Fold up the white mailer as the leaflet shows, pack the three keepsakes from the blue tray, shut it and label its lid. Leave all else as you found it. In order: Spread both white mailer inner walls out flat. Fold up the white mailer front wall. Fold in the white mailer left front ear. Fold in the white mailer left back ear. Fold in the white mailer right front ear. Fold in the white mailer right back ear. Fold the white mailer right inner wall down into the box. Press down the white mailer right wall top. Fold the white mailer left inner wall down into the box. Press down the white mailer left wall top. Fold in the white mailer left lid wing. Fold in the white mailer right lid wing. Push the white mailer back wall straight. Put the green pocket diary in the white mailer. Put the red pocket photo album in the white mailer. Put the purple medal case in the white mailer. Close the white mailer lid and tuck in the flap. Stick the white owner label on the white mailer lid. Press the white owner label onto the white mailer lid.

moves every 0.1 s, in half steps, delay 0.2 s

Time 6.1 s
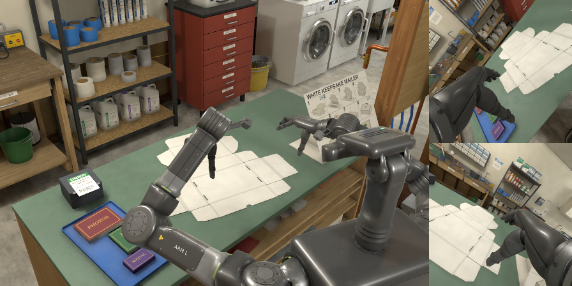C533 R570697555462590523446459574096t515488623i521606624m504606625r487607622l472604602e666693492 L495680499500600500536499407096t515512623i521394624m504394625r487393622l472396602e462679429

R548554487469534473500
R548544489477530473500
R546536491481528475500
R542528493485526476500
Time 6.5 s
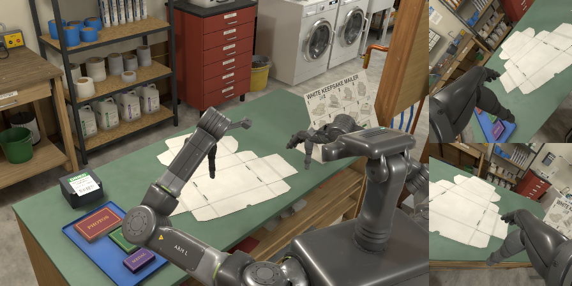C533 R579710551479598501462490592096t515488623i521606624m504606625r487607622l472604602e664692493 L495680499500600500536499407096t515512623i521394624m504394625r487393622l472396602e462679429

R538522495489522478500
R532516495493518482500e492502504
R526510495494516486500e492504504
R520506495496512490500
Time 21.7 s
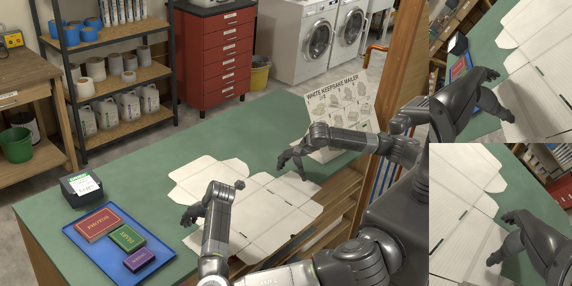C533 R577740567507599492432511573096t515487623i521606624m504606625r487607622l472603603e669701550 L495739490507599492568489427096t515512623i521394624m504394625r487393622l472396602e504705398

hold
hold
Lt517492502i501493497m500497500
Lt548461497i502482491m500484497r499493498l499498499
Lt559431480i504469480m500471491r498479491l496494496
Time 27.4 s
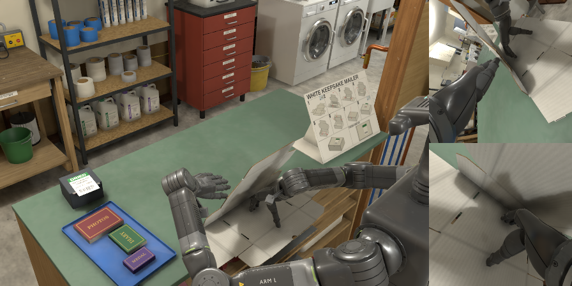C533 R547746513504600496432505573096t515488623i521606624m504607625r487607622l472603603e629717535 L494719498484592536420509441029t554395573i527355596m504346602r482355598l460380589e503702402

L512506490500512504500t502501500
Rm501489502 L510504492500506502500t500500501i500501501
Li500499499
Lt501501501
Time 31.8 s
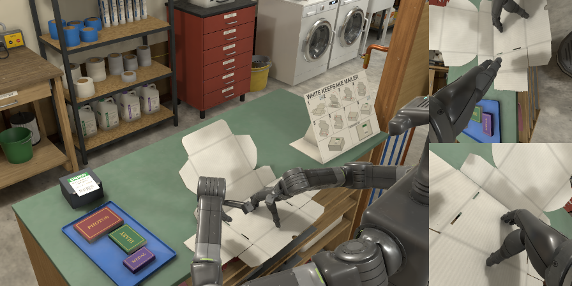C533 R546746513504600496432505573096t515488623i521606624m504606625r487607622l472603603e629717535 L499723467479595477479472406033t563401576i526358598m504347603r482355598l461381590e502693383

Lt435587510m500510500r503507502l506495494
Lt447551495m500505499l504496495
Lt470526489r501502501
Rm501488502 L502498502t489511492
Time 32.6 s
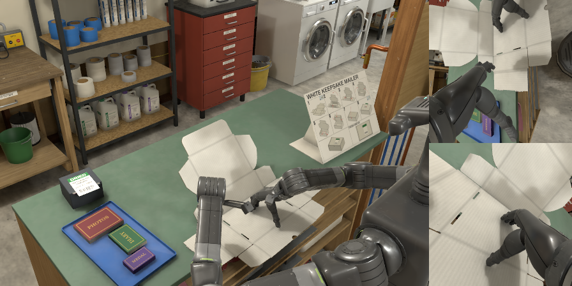C533 R546746513504600496432505573096t515488623i521606624m504607625r487607622l472603603e629717535 L499723467479595477479472406096t516536607i522370607m504370608r487368605l470377585e502693383

R506488502494480496500t500506501i500496501m500492500r500493500l500494503 L565516530549494483500t500489508i500511509m500512509r500513510l501512510
R502490516498452496500t500511501i500489501m499492499r500488500l500491505 L591524543569490478500t500491506i500513509m500512509r500513508l500512509
R497494530500426498500t500513501i500490501m499491499r500488500l500495502 L609530551579488474500t500495503i500513508m500512508r500513507l500510507
R497498536502410498500t500513500i500491500m500489500r500488500l500496502 L614532553583488472500t500496502i500513507m500512506r500512505l500509506
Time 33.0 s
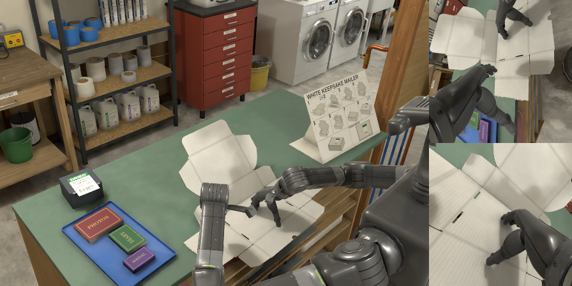C533 R547745513506600495430508571096t515490623i521605624m505598626r488605622l472601604e629716535 L504725471484598491480488403096t515526615i521381616m504380617r487381614l472387596e503695377

R497498534502412500500t500505500i500495500m500495500r500495500l500495502 L607530543573486478500t500497502i500514504m500513503r500511502l501508504
R497498530502422500500t500505500i500495500m500496500r500495500l500495501e529470527 L597524527558484486500t500494503i500512502m500513501r500510501l501507503
R495498524500434500500i500495500r500497500l500496501e517472519 L590518515546482491500t500492504i500509500m500512500r500512500l500504502
R497498524500438500500t500503500i500499500m500499500 L588516509540478495500t500490504i500510500m500512500r500512500l500500501
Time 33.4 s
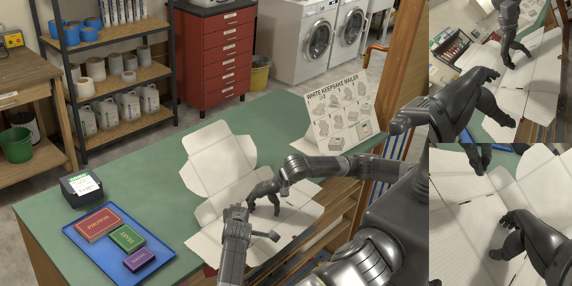C533 R546745519509600500404509526070t515505624i521592625m504588625r488590622l472592608e637712542 L524731481499592539491539408096t515519619i521397625m504396625r488397622l472400605e511702364

R497500524500436500500t500510500i500496500m500498500 L592518503538470499500t500489503i500505500m500510500r500505500l500504502
R499498526502432500500t500501500i500497500m500499500 L596518497536462503500t500490502i500505500m500505500r500505500l500508503
R499498526502430500500m500501500 L598528493532458505500t500492500i500504500m500503500l500505502
R499498526502432500500m500501500 L596546495528460507500t500490500l500504501
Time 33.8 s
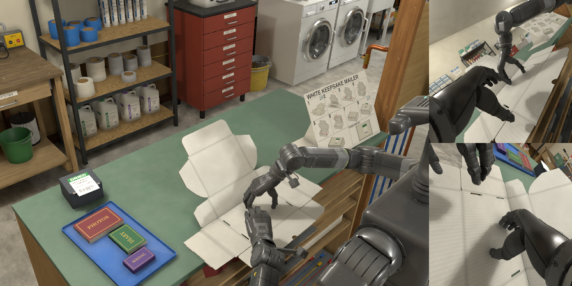C533 R545745524509600504402510484063t515509624i521588625m504586625r488587622l472588609e639707545 L541734485495577563505564423083t515508624i521410625m504411625r488410622l472405607e529726360

R497502522502438500500 L584560504524468507500t500497500i500501500e782540504
R500510514502462500500t500499500 L539558527t500488501i500508500m500504500e655518529
R500518506 L497542544t500498500i500501500m499500500e529522543
R498522502 L471512541498502500500t500498500i500499500m500499500e451522539
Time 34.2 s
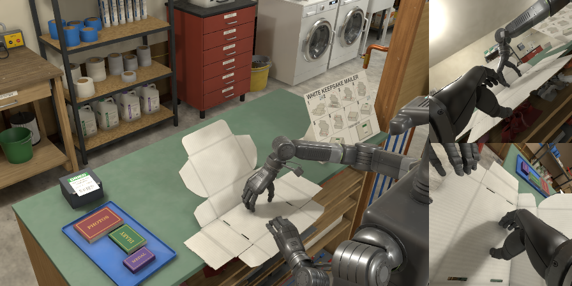C533 R545745528506599509418510443062t515508624i521586625m504586625r488587622l472588609e636704545 L558741484476563574520578440069t515497625i521414625m504414625r488413622l472412609e582746358

R496520500i500501500 L475484523494502498500i500496500e437516524
R500520502 L486456512494500498500t500499500e443510520
L488442512496496500500t499497500e453512529
R502520504502500496500i500505501 L483438520496494500500t499495500
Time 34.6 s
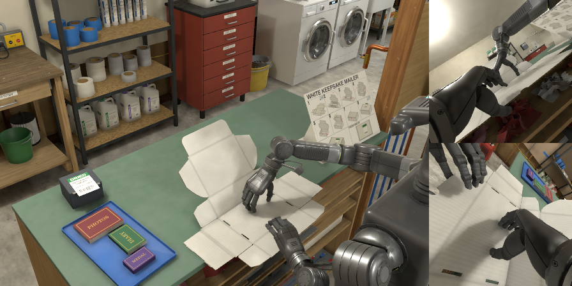C533 R544746529505600509422509438061t515508624i521583625m504585625r488587622l472588609e635705544 L557745491474562574521578441066t516495625i521415625m504414625r488413622l472412609e583749365

Ri500505501 L475442525494494498500t498493500
Ri500506501m500501500 L469448531492494496500
R502520502 L461458533492494496500t499491500
Ri500506500 L455468537492494496500t499490500
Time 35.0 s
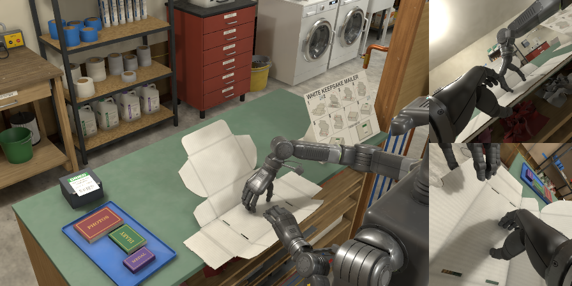C533 R544746529504600508422508437061t515508624i521583625m504586625r488587622l472588609e635705544 L554735493472565571523576440068t516497624i521414625m504414625r488413622l472412609e574752372

Ri500507500 L449478539490490498500t499488499
L445490540488484496500t499488499e470506577
L445500540488480494500t499488499e472502575
Ri502505501 L449512537488478494500t498488500e468496565
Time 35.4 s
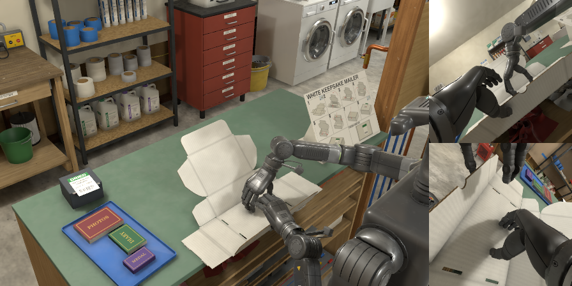C533 R544746529503600508422508438063t515508624i520585625m504586625r488587622l472588609e635705544 L547728499471569566528572436068t515497624i521414625m504414625r488413622l472412609e565754385

L453518533488478494500e462492553
L459522525490482494500e469490539
Ri503502500 L465522519492486496500e481494527
L474522515494490498500e496498516
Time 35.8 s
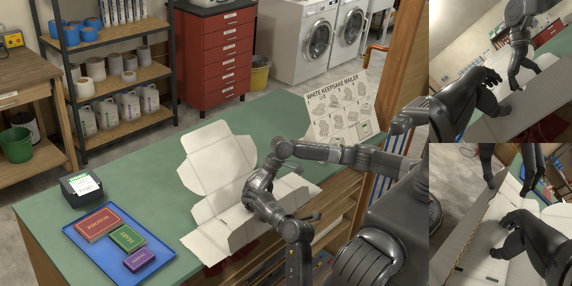C533 R544746530503600508422507438064t515508624i519588626m504586625r488587622l472588609e635705544 L538730506466576556539565435062t516491624i521414625m504414625r488413622l472412609e559754398

Ri504500500 L482518511t497495500
L488514506t498497500
Ri504499500 L490512504t498498501
Ri504498500
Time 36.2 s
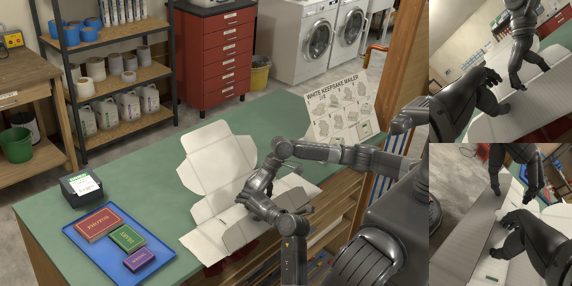C533 R544746530503600508422507438065t515508624i519589625m504586625r488587622l472588609e635705544 L533733508464579551545562436059t515488624i521414625m504414625r488413622l472412609e557753402

Ri504497501 Lt498499501
Lt498500500
Ri503497501 Lt497501500
Ri502496501 Lt497502500
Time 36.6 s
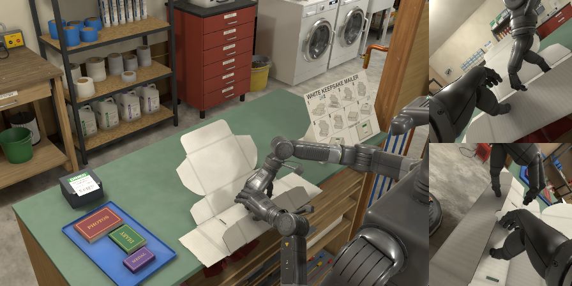C533 R544746529503600508422507438065t515508624i521589625m504586625r488587622l472588609e635705544 L533733509464579550546562436059t515488625i521414625m504414625r488413622l472412609e557753403

hold
Ri501496500 Lt497503500
Ri501495500 L492514502t497503499
Lt497504499
Lt497505499
Ri501495501
Ri500494501 L494512500496502498500t499502500i500502500m500502500r500502500l500502500
L502506498490516494500
L512498494486532492500t500498501i500503500m500504500r500503500l500504500
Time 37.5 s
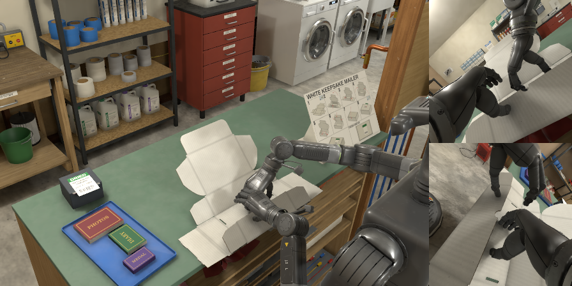C533 R544746529503600508422507438064t515508624i522588625m504586625r488587622l472588609e635705544 L533733509464579550546562436062t515491624i521414625m504414625r488413622l472412609e557753403

Ri500494500 L526488485494556498500t501496501m500501500r500503500
L541484475504570502500t501486500i500506500m500503500r500506500l500504500
Ri500494500 L553486464512582502500t503472495i500513499m500506499
L557490460514582500500t503471493i500514498m500508498r500505500l500504500
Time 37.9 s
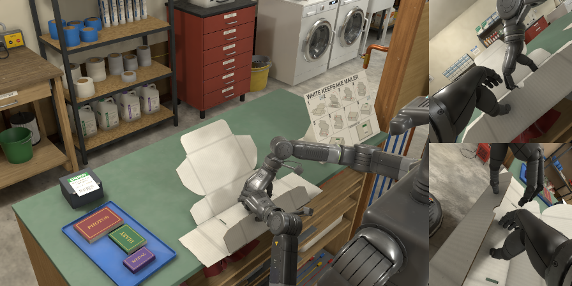C533 R543746529503600507422507437064t515508624i522587625m504586625r488587622l472588609e635705544 L537732507479582553529557423056t514488625i521417625m504417625r488417622l472416609e547749400

L553500460514580498500t503469490i499518497m500513498r500504500l500504500
L543506459510570498500t498512503i500499501m500500501r500502500l500502500
L514494448492556500500i500500502m500502502r500505500l500505500
Ri500495501 L482478433474544507500i501500502m500503502r500505500l500505500
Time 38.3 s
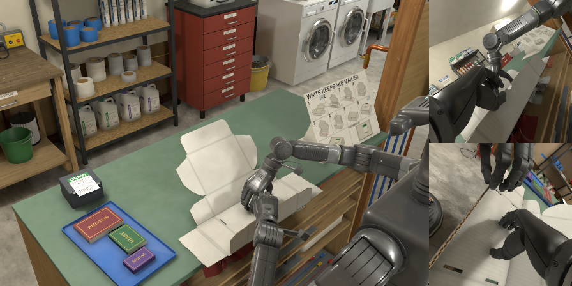C533 R543746529503600508422507438063t515508624i521586625m504586625r488587622l472588609e635705544 L549730500508578562488563423008t518455617i520436623m504428624r488423622l472421609e526733381

L463484409462534513500m500505500r500505500l500505500
L467498385466532515500i500506500m500506500r500505500l500505500
L478520367470530515500i500506500m500506500r500505500l500505500
Ri499495500 L484534365476526515500i500506500m500506500r500505500l500505500
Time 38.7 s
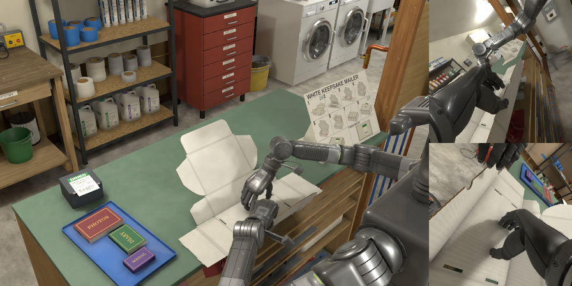C533 R543746529503600507422507437063t515508624i522586626m504586625r488587622l472588609e635705544 L546728485519587545462549421030t515477624i521435626m504430626r488429622l472427609e508704372

L489536384482520513500i500506499m500506499r500505500l500505500
L493532412488514510500i500507499m500506499r500505500l500505500
L495518450492508506500i500506500m500505500r500505500l500505500
Lm500504500r500505500l500505500
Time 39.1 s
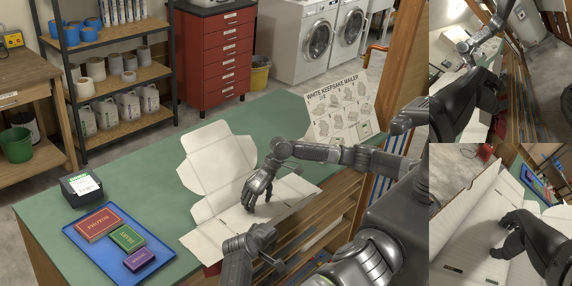C533 R543746528503600508422507437063t515508624i521585625m504586625r488587622l472588609e635705544 L543733461516594530446534423023t515478624i521443625m504438625r488435622l472433609e512689355

L498502498i500504500m500505500r500505500l501505500
Ri500496500 Lm500505500r500505500l501505500
Ri500496501 Lm500505500r500505500l500505500
Lt500497500m499500500r500506500l500506500
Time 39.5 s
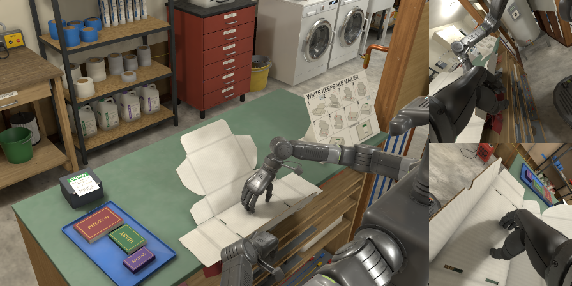C533 R543746529503600508422507437063t515508624i521586625m504586625r488587622l472588609e635705544 L542735456515595527444531423017t515478624i521448626m504444625r488441622l472440609e514684351

Lt501484497i499507497m500502498r500505500l500505500
Lt500495500i499500500m500503500r500503500l500503500
L500502504t500495501i500498501r500502500
Lt500498502
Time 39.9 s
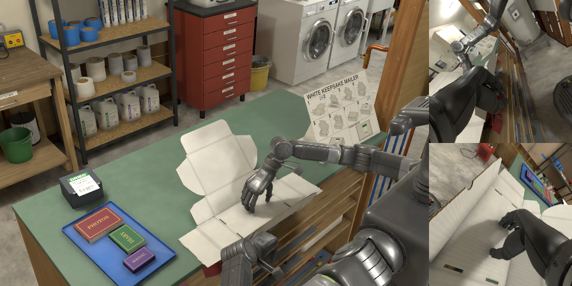C533 R544746529503600508422507437063t515508624i521586626m504586625r488587622l472588609e635705544 L542735456515595527444531423009t515473624i521451625m504447625r488447622l472446609e514684351

Ri500496500 Lt500495500
Lt500493500
Lt500493500
L494508506500502500500t500494500
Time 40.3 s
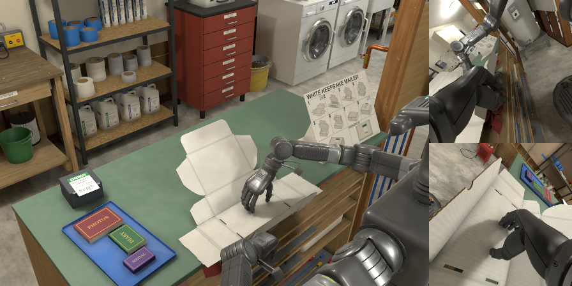C533 R543746529503600508422507437063t515508624i521586626m504586625r488587622l472588609e635705544 L542736456515595527444531423002t515466624i521449626m504450625r488449622l472447609e513685351

L474540515500508500500t500494500
Ri501496500 L455562525500512500500t501487495i499507497m500503498
L453552531t503474487i499515493m500507496
L457524531500504500500t503476488
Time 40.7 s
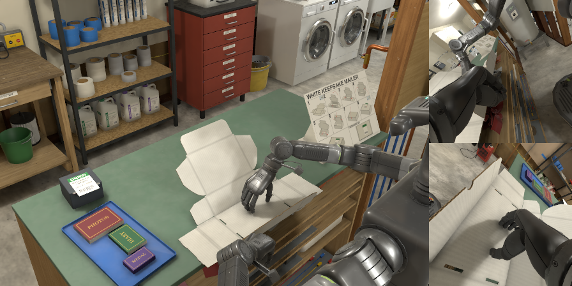C533 R544746529503600508422507437063t515508624i521586625m504586625r488587622l472588609e635705544 L539740457516595527442531425000t515460625i521449626m504450625r488449622l472447609e513687352

L449498527502502498500t502483492i497511495m501504498
L435486530502500496500t501499500i495501500m501501500
Ri500496501 L427476548504500494500t500509503i497497501m501499501e485524544
L432474570506500492500t500509503i499499501e480536565
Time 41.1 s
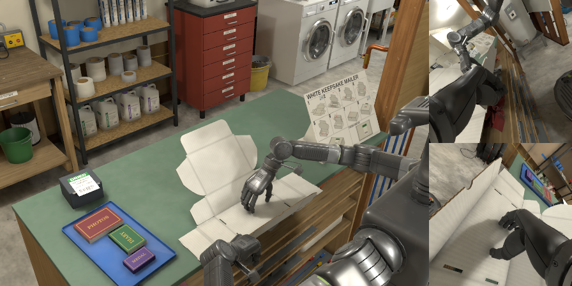C533 R543746529503600508422507437063t515508624i522586625m504586625r488587622l472588609e635705544 L530744463518595527439532427000t515448619i524453624m504452624r488449622l472447609e511695358

L449476587508502490500t500508502i500499500m500499500e480540579
Ri500496500 L473482593508502490500t499508502i501499501
L501488594508500490500i501498501m500499501
L521496589506504492500t498509502
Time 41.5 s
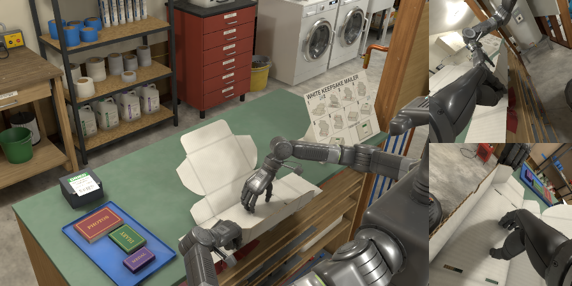C533 R543746529503600508422507437063t515508624i521586625m504586625r488587622l472588609e635705544 L518740476524592531441539429000t514449620i522452625m504451624r488450622l473447609e508701369

Ri499496501 L534504577498516500500i501498501
L538506561490526510500t497509501i501497501m499498501
L549506547486532516500m499497501
L557506534485534518500i501496501
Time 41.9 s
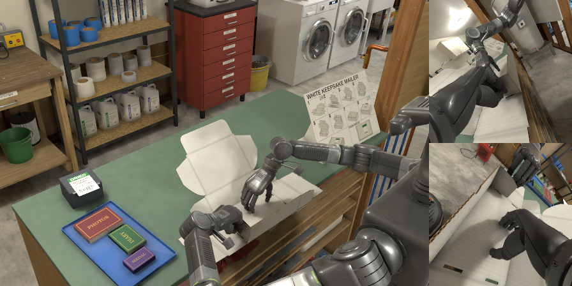C533 R543746529503600508422507437063t515508624i521586625m504586625r488587622l472588609e635705544 L521739490529590532440543433000t514451619i523452625m504453624r488450622l472447609e506708386

L559506520485534518500i502495501e494486566
L554506510488528516500t496508501
L542506503492518512500m499496502
L528506499498510506500
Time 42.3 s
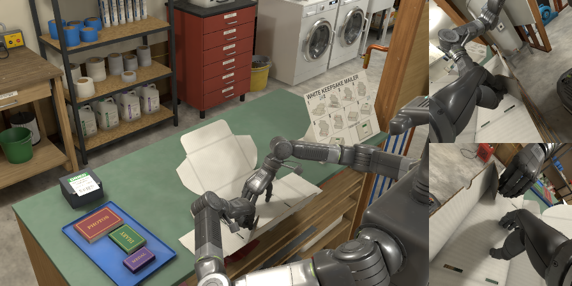C533 R543746529503600507423507437063t515508624i521586626m504586625r488587622l472588609e635705544 L532741497523596516421528446000t514452618i524453625m503453623r488450622l472447609e505707401

L514502498500504502500i503493502
L500500500500500498500
L484494504502492496500
L466492501506484492500t496507502
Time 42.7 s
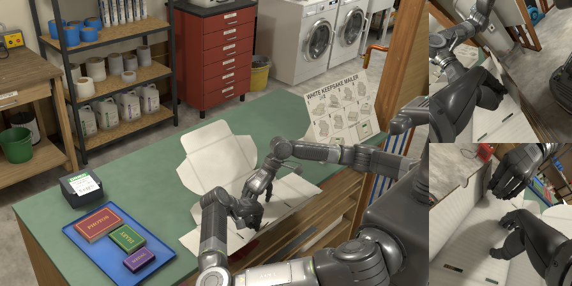C533 R543746529503600507423507437063t515508624i521586626m504586625r488587622l472588609e635705544 L537742496521597512416524451000t514453617i524454624m503453623r488450622l472447609e505706405

L446490492510474486500
L436490482515466482500i502494502
L437490468515462482500
Ri499496500 L451490459514466484500
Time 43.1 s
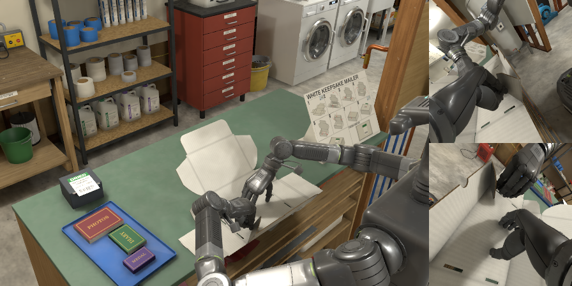C533 R543746529503600507423507437063t515508624i521586626m504586625r488587622l472588609e635705544 L530741496525595519424532443000t514454617i524452625m503453623r488450622l472447609e505707401

L465492457510474490500i499499500
L469484459504480494500t500501502i499501500r500499500l500499500e502482436
L451460465494480494500t501508503i499495501m500493501r499491501l499492501e493466456
L433444478484472486500t502518503i499483502m500482501r499480501l499483501e489458476
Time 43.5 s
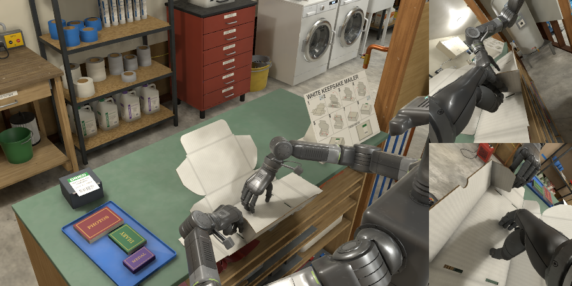C533 R543746529503600507423507437063t515508624i521585625m504586625r488587622l472588609e635705544 L520739489528590533441543432000t510460619i525448626m502449625r488450622l472447609e506708386

L426452512471454471500t502522502i499480500m501477500r500476500l499482500e486466504
Ri500496500 L431478540461436459500i499482500r501485499l501485499e485474526
L436494558455424453500t501508501i498489499m501491500r501492499l501491499e485478540
L436494560455422451500t501502501i498495499m501497500l501494499e485474544
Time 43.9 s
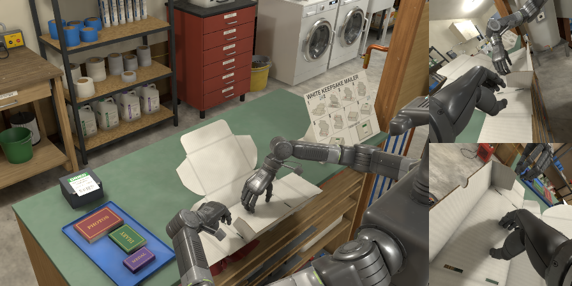C533 R543746529503600508423507437063t515508624i520586625m504586625r488587622l472588609e635705544 L508731487532590528464539415033t512479623i524431627m503430626r487428622l471429610e505701380

L436494560455422451500e485470550
Ri500496501 L436496558455422451500i499500499l500499500
L436496558453420451500t501500500
L436506558455426455500t502499501
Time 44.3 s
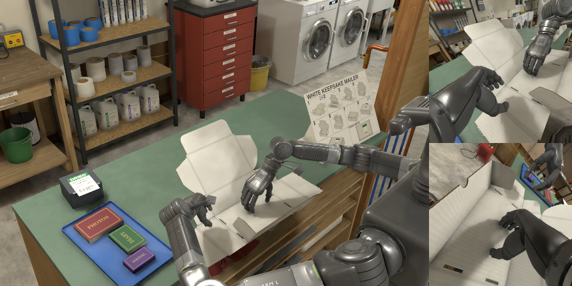C533 R543746529503600508423507437063t515508624i521586625m504586625r488587622l472588609e635705544 L498730496547585522514518403044t513483623i522424626m504424626r488423622l473422609e502697388

L436528564465442465500
L448554561477460477500
L487572538488478488500m500500499
L526568509496492498500
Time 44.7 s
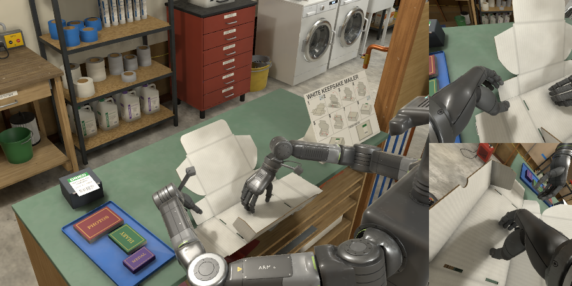C533 R543746529503600508422507437063t515508624i521586625m504586625r488587622l472588609e635705544 L485732509561575525559479422043t515482624i521424626m504424626r488423622l473422609e500692403

L542536485500500502500e499510466
L539500475504508508500
L529482473509520520500
Ri499497501 L525476475517534533500
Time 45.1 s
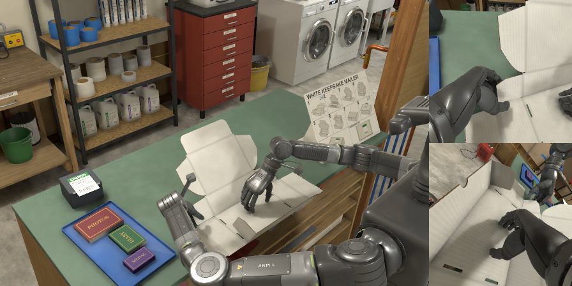C533 R543746529503600507423507437063t515508624i522586625m504586625r488587622l472588609e635705544 L487742511562574527563475426043t515482625i521424626m504424625r488423622l473422609e502696407

L525474477527554541500
L529472481533570545500t500499500i500501500r500503500l500503500
Ri499497500 L530474491539586551500t500493499i500504499m500501500r500506500l500506500e510536496
L536476501544592557500t501485497i500509498m500503499l500505500
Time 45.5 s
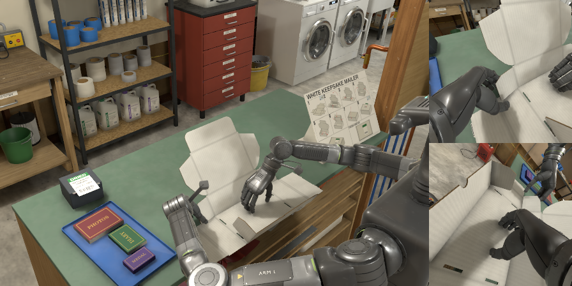C533 R543746529503600507423507437063t515508624i521586626m504586625r488587622l472588609e635705544 L492739505551583522544497410043t515482625i521423626m504424625r488423622l473422609e501695399

L550480511550584555500t502472492i499515497m500508498r500504500l500503500
L561482522553572550500t502474491i499515497m500509498r500503500l500503500
L567488542547556537500t503474489i500516496m500510498r500504500l500504500
L562496562535542523500t502485494i500511497m500508499r500505500l500506500
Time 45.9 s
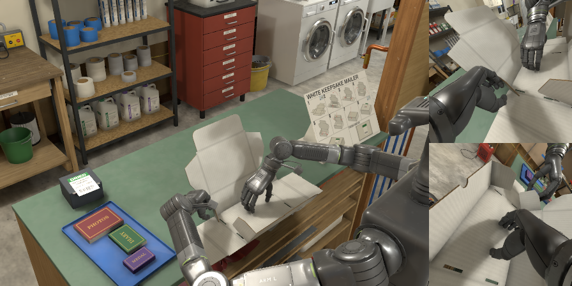C533 R543746529503600507423507437063t515508624i521586625m504586625r488587622l472588609e635705544 L499735505532591526486531406013t516461620i520436623m504430624r488430622l473428609e503702399

L546508575522526511500t500496500i500506499r500506500l500506500
L532516577512516504500t499504504i500504500m500501502r500506500l500506500
Ri500497500 L520524563t499510505i500501501m500499502r500504500l500505500
L515526546t498515506i500497502m500498502l500503500
